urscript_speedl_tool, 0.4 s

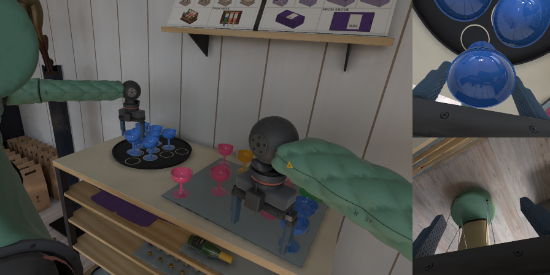R 132 376 430, 0 100 0, 72 0 -69, 110. L -319 452 1131, 0 100 0, 96 0 -27, 87. Base. Camera 611, 2 37 93, 100 -6 0

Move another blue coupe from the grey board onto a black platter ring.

speedl(in_tool([0.000, 0.000, 0.000, 0.00, 0.00, 0.00]), a=5) # right
rq_move(0) # right
speedl(in_tool([0.018, -0.049, 0.085, -0.01, -0.01, 0.03]), a=5) # left
rq_move(62) # left
set_base([0.000, 0.000, 0.000])
